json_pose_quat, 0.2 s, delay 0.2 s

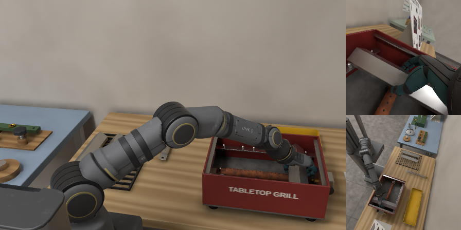R 488 -509 911, 42 1 -91, 0 -100 -1, 51, tips 13 6 105, 20 70 105, 6 70 105. Base. Camera -502 -377 1621, 85 23 -47, 23 -97 -4
{"arm": {"position": [0.488, -0.509, 0.911], "rotation": [0.003, -0.976, -0.001, -0.216], "gripper": 0.051, "thumb": [0.013, 0.006, 0.105], "index": [0.020, 0.070, 0.105], "middle": [0.006, 0.070, 0.105]}, "base": [0.000, 0.000, 0.000]}

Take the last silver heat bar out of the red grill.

{"arm": {"position": [0.489, -0.509, 0.939], "rotation": [0.002, -0.976, -0.001, -0.216], "gripper": 0.036, "thumb": [0.014, 0.027, 0.103], "index": [0.019, 0.059, 0.104], "middle": [0.005, 0.059, 0.103]}}
